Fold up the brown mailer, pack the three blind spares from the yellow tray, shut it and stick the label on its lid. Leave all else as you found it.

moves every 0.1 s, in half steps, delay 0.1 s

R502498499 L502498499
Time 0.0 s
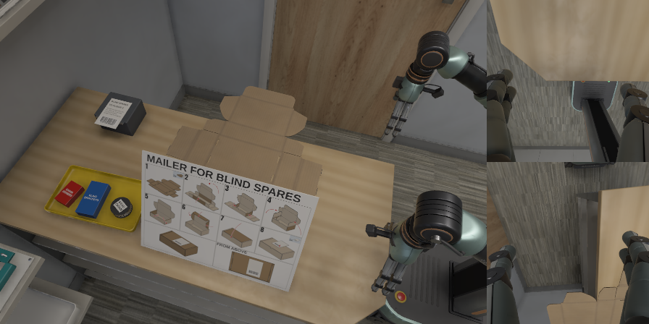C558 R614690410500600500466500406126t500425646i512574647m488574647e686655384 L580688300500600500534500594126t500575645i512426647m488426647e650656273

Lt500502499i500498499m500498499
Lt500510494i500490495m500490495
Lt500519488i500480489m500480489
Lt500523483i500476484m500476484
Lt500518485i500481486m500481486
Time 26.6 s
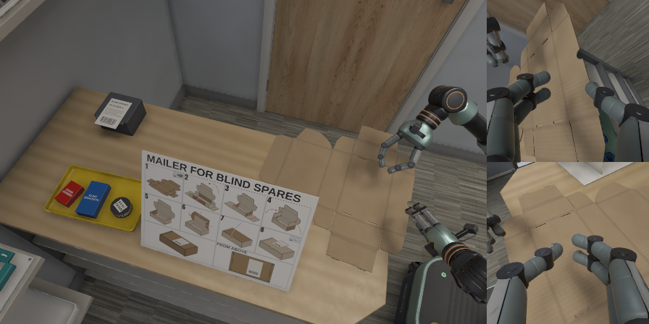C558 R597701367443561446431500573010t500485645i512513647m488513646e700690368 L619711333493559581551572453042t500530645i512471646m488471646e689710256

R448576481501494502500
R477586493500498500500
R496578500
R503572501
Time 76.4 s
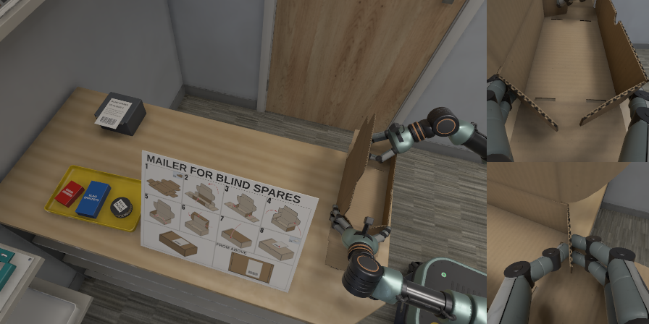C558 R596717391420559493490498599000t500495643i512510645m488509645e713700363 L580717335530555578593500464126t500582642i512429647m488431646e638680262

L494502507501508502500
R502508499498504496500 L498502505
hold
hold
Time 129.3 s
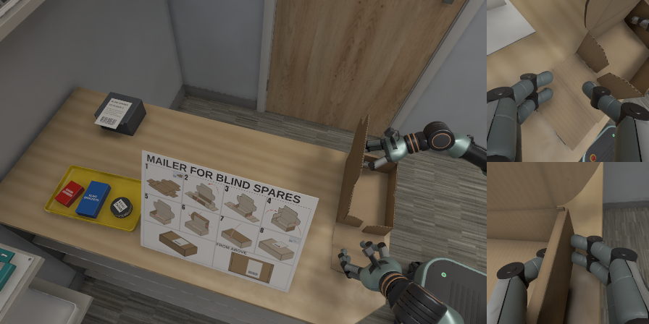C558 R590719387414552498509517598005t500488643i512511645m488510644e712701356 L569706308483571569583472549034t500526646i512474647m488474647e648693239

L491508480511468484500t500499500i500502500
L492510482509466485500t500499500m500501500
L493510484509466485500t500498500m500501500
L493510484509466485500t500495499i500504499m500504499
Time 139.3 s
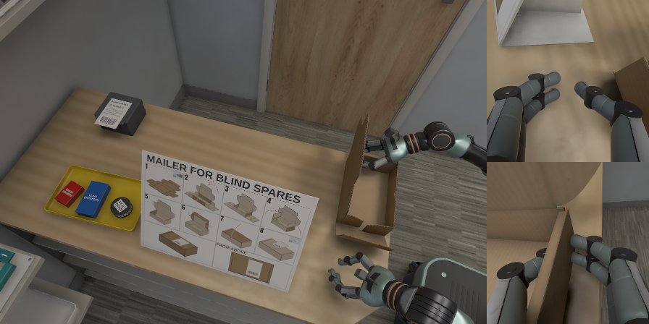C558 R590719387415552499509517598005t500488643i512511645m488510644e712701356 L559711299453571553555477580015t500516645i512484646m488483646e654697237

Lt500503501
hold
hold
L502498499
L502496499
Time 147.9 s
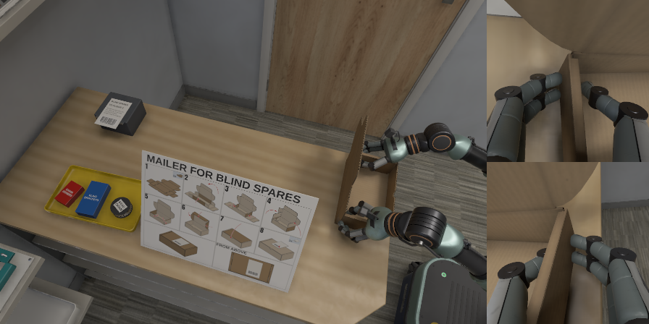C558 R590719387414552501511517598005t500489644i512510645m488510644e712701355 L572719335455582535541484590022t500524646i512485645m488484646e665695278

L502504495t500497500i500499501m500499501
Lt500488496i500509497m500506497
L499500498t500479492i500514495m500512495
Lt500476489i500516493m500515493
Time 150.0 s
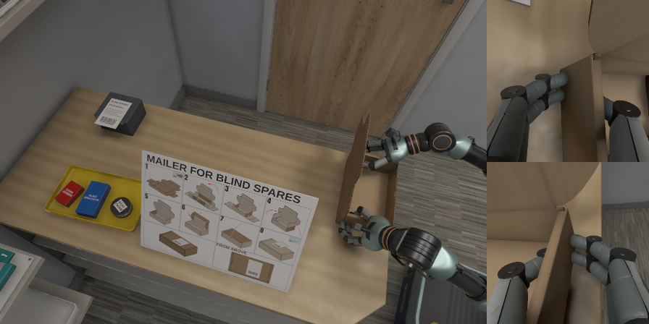C558 R590719387414551500510517598004t500488644i512510645m488510644e712701355 L572719334464575555537457582007t500514644i512492644m488488644e661698267

L502500505501506528500
L503500503500506535500t500484492i500511495m500514495
L501500502499506538500
L501504502500506539500
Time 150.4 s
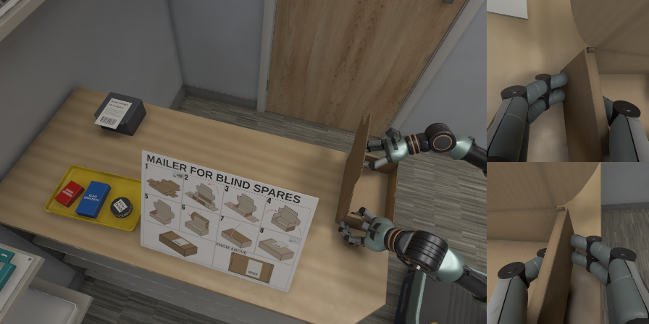C558 R590719387414550500510517598004t500489644i512510645m488510644e712701355 L572719334450566556549468581005t500514644i512492644m488491644e669702266

L501504502500504539500m500511496
L500510500501504537500
L499520498504504533500
L499530498507504530500t500486494m500510497
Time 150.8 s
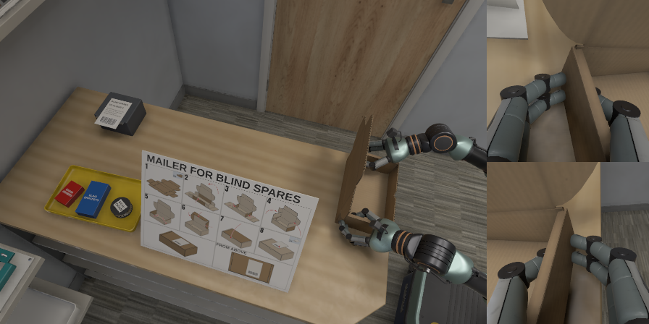C558 R590718387413549501511517598004t500488644i512510645m488510644e713701355 L572719334437554556555480581005t500513643i512490645m488491644e677705266

L499540498508506527500t500485493i500512495
L501542497507508521500
hold
hold
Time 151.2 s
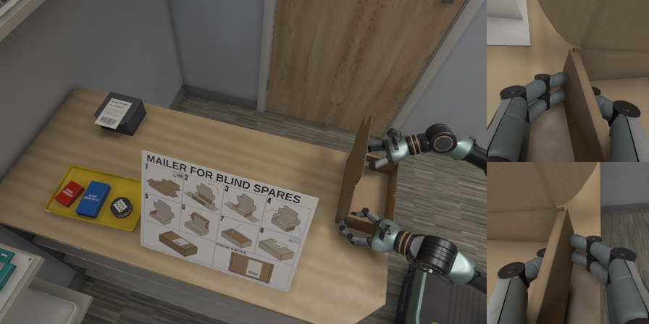C558 R590719387413550501511517598005t500488644i512510645m488510644e712701355 L571718334433550555554481582005t500513643i512491645m488490644e679705267

hold
R501508502499488507500 L503526497503514512500
R502502505496480506500 L503514497503518503500t500483492i500513494m500511495
R503500507498480505500 L501506497503516503500
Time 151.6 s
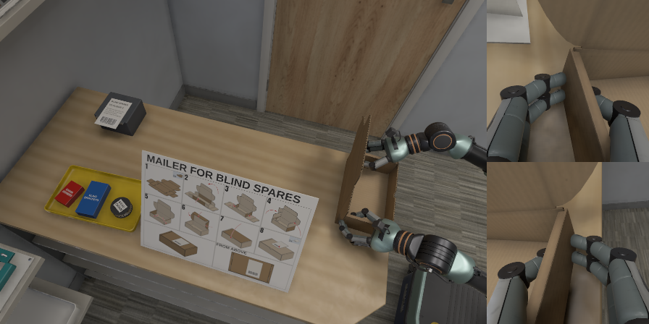C558 R590719387414551497508519598005t500489644i512511645m488511644e712701357 L571719334437554556555480581005t500513643i512490645m488490644e677705266

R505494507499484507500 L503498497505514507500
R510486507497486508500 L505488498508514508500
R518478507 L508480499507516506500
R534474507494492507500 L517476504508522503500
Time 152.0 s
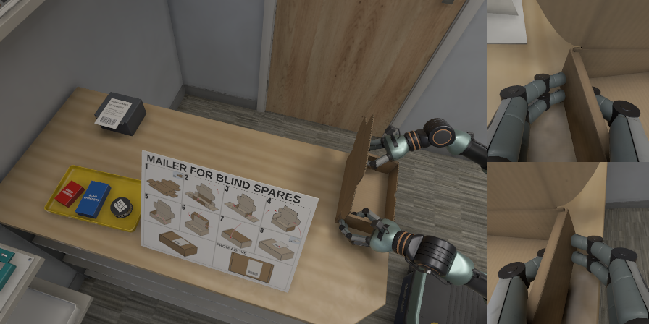C558 R591717387414551494504519598005t500488644i512511645m488511644e713701358 L572717334439553559558480579005t500513644i512491644m488491644e677705266

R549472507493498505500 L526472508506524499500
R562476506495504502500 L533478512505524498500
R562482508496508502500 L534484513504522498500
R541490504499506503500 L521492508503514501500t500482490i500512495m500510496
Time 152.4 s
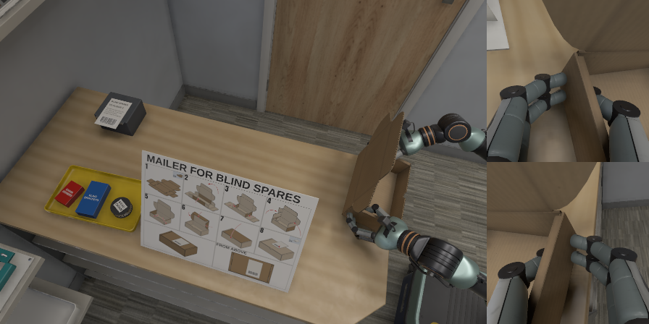C558 R603713389413550496509522597005t500487645i512510644m488510644e722706357 L578713337448552568568477569005t500514644i512491644m488491643e677706264

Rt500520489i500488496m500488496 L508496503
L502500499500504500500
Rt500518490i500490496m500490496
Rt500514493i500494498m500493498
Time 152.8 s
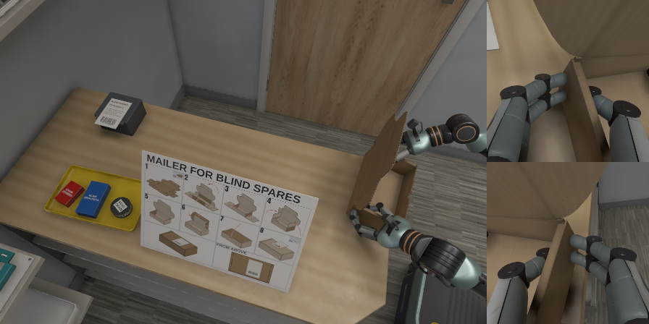C558 R604713389413549498510522597005t500487645i512510645m488510644e724706357 L579712338449552569570478568006t500515644i512491644m488492643e677706264

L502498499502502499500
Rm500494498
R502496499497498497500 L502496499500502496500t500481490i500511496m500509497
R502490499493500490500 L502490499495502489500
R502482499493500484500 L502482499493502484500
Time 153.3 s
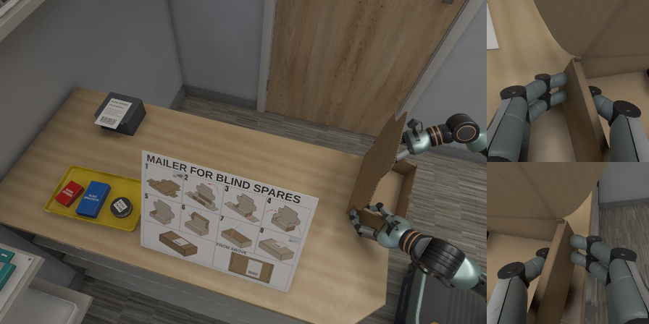C558 R604713389414550497510523597006t500487645i512510645m488510645e723706357 L579712338450552569570477568006t500515644i512491644m488491644e677706264

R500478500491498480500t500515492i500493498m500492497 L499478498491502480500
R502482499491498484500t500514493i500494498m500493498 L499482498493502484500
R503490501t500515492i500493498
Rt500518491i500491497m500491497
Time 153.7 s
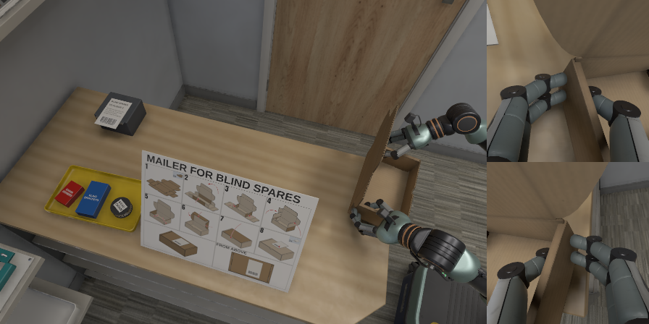C558 R604709389420560494513527595006t500487645i512510645m488510644e717703360 L579709338457562566567473569006t500515644i512491644m488491644e670703267

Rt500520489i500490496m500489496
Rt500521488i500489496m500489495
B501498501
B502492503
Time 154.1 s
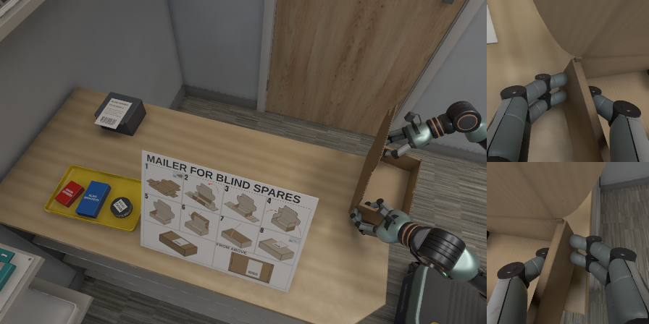C558 R605709389421561494513527595006t500487645i512510645m488510644e717703360 L579709338458563566567472569006t500515644i512491644m488492644e670702267

L502498499 B505483507
B508474511
B510466514
Lt500480489i500510496 B512458517
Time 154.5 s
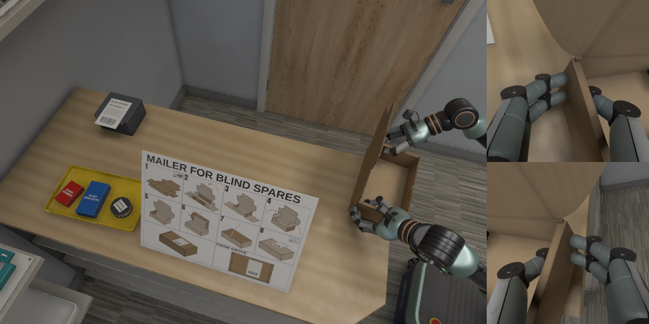C558 R603709394421561492511527596005t500487645i512510645m488510644e717703370 L579709342456562565565472571006t500515644i512491644m488492644e672702276

B515451520
B518444523
B519440525
B520436527
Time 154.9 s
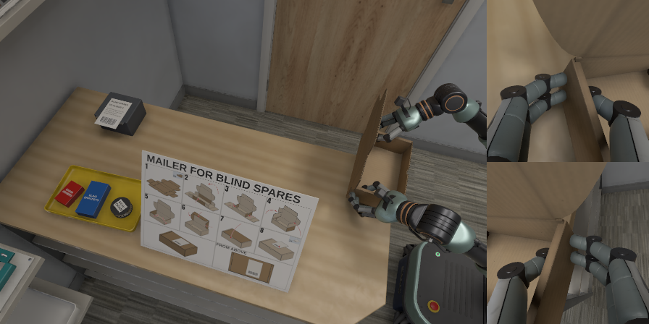C558 R601709407422561487505527596005t500487645i512510645m488510644e715703392 L580709354452562562560472575006t500515644i512491644m488492644e677702295

B521434527
R502498499500498500500 B521432528
R502498499 B522431528
B521433528
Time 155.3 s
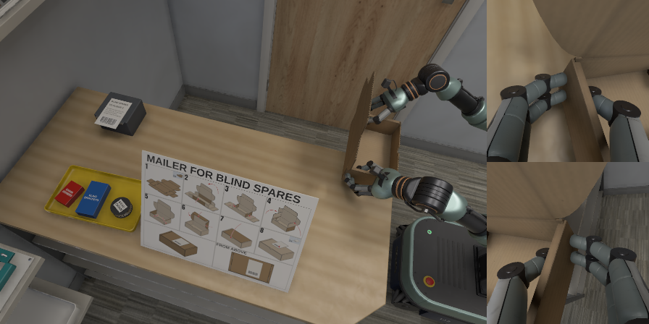C558 R595709425423561481497527596005t500487645i512510645m488510644e711703418 L579709370447563558554472579006t500515644i512491644m488492644e681702319

Rt500521488i500490497m500489496 B521435527
B519439526
B518443524
B515450521
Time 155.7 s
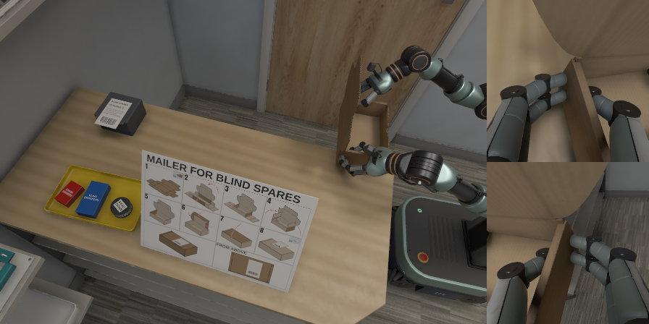C558 R589709441425561475489527596006t500487645i512510645m488510644e705703443 L577709386443563553548473583006t500515644i512491644m488492644e683702341

B514455518
B511463515
B509472512
B506480509
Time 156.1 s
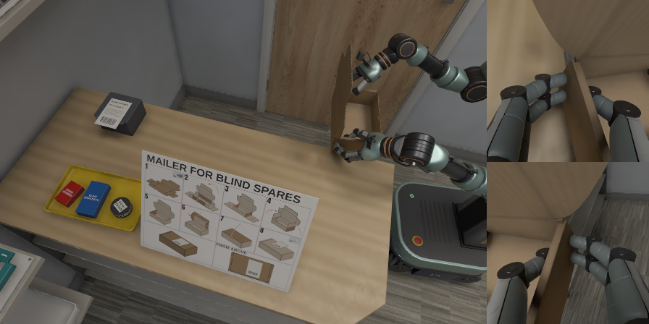C558 R584709452426561471485527595006t500487645i512510645m488510644e700703458 L575709396440563550543473586006t500515644i512491644m488492644e683702356

B503488505
B502495502
B504497503
B508493506
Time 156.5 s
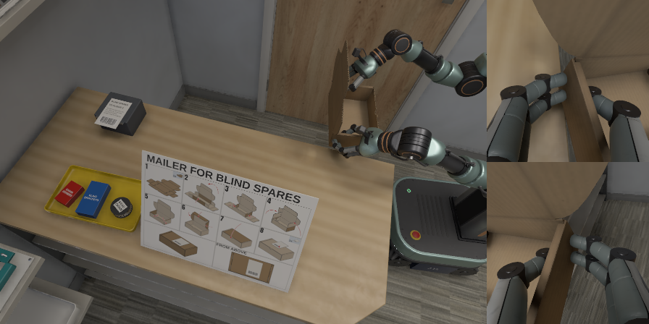C558 R583709455427561470483527595006t500487645i512510645m488510644e699703461 L575709398440563549542473586006t500515644i512491644m488492644e683702358

Lt500479488i500509497m500508497 B513487511
B518481515
B522477518
B526473521
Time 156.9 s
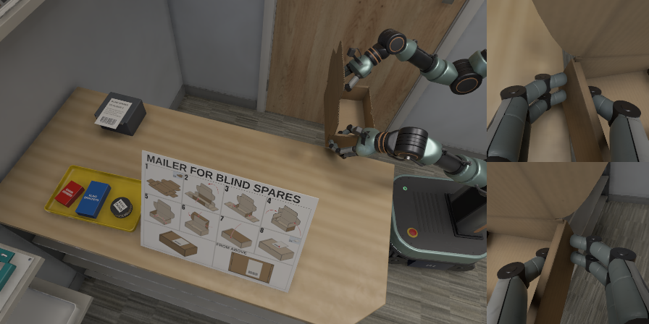C558 R576709455428561467480527594006t500487645i512510645m488510644e690703467 L569709399438563547539472588006t500514644i512491644m488491644e678702364

B531469525
B535466529
B538463531
B542459534
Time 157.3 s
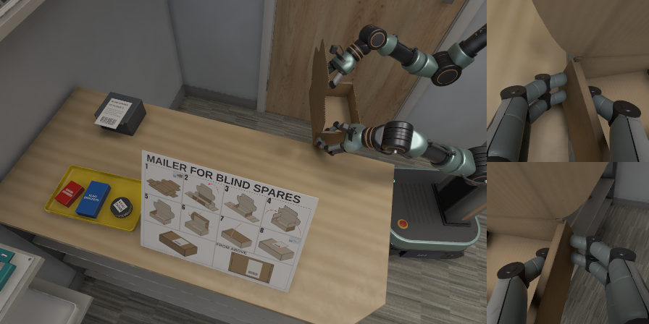C558 R561709457431561462473527592006t500487645i512510645m488510644e673703478 L559709400435563542532473591006t500514644i512491644m488491644e669702375

B545456536
Rt500522487i500491497 B548454538
B550452539
B551451541
